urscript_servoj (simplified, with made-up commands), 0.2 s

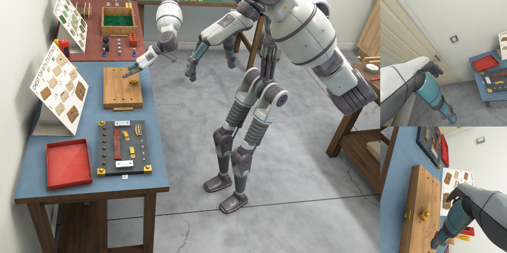R joints 69 75 -98 130 -3 -65 44, 540 -384 926, 36 -59 -72, 87 50 3, 84, tips 22 -12 152, 22 129 153, 9 55 92. L joints 90 65 -42 103 73 -98 29, 646 428 1415, 0 0 -100, -100 0 0, 119, tips 21 14 152, 30 -130 154, 6 -130 154. Torso joints 555. Base. Camera 1181 1108 1906, -45 -63 -64, -86 51 10
right: servoj([1.2099, 1.3044, -1.7056, 2.2631, -0.0600, -1.1331, 0.7716])
right: rq_move(76)
right: set_thumb([0.022, -0.012, 0.152])
right: set_index([0.022, 0.129, 0.153])
right: set_middle([0.009, 0.055, 0.092])
left: servoj([1.5715, 1.1282, -0.7262, 1.8021, 1.2786, -1.7148, 0.5112])
left: rq_move(0)
left: set_thumb([0.021, 0.014, 0.152])
left: set_index([0.030, -0.130, 0.154])
left: set_middle([0.006, -0.130, 0.154])
set_torso([0.555])
set_base([0.000, 0.000, 0.0000])

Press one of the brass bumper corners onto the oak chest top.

right: servoj([1.2147, 1.3216, -1.6962, 2.2548, -0.0149, -1.0781, 0.7798])
right: rq_move(108)
right: set_thumb([0.022, 0.001, 0.153])
right: set_index([0.022, 0.120, 0.155])
right: set_middle([0.009, 0.055, 0.093])
